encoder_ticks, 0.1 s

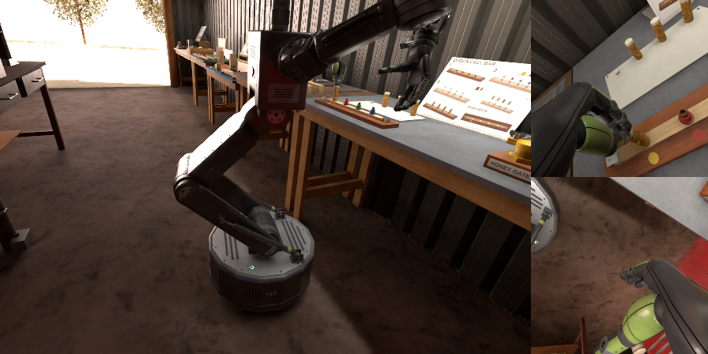R joints 135 53 -124 109 -60 115 -127, 285 -308 1011, -86 -17 -47, 50 -30 -81, 96, tips 15 -12 123, 21 106 124, 4 106 125, -13 107 122, -28 104 102. L joints 112 80 -99 136 -116 79 -108, 404 299 941, 7 -2 -100, -97 -22 -7, 0, tips 14 -39 124, 23 -50 124, 6 -48 123, -10 -40 63, -21 -39 57. Torso joints 312. Base. Camera -233 -1052 1132, 19 87 -45, 98 -19 5
3587,2646,633,3294,1369,3358,605,96,15,-12,123,21,106,124,4,106,125,-13,107,122,-28,104,102,3317,2958,919,3598,724,2952,815,0,14,-39,124,23,-50,124,6,-48,123,-10,-40,63,-21,-39,57,312,0,0,2048

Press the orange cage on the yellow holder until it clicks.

3587,2644,633,3292,1370,3359,605,96,15,-12,123,21,106,124,4,106,125,-13,107,122,-28,104,102,3313,2959,914,3596,729,2953,813,0,16,-51,120,22,-47,123,5,-45,122,-10,-40,60,-20,-40,55,312,0,0,2048
